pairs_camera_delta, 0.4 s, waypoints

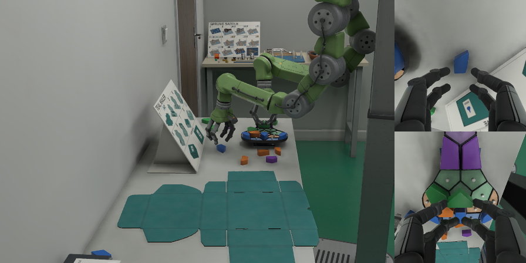R 288 -37 2097, 1 99 11, 99 0 -11, 44, tips 18 -30 146, 18 30 147, -18 9 141, -18 -9 141. L 92 27 2054, -9 86 50, -83 21 -51, 38, tips 19 27 147, 18 -27 147, -18 -27 147, -18 27 147. Base. Camera 769, -3 -94 -34

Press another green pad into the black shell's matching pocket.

R: position x=+5 y=+12 z=+4 rotation rx=+1.1 ry=-2.1 rz=+8.2 grip=-14 thumb thumb_x=+0 thumb_y=+16 thumb_z=-4 index index_x=+0 index_y=-23 index_z=-6 middle middle_x=+0 middle_y=-1 middle_z=+0 ring ring_x=+0 ring_y=+1 ring_z=+0 | L: position x=+1 y=+16 z=+6 grip=+1 thumb thumb_x=+0 thumb_y=+0 thumb_z=+0 index index_x=+0 index_y=+0 index_z=+0 middle middle_x=+0 middle_y=+0 middle_z=+0 ring ring_x=+0 ring_y=+0 ring_z=+0 | base forward=+0 left=+0 turn_left=+0.0
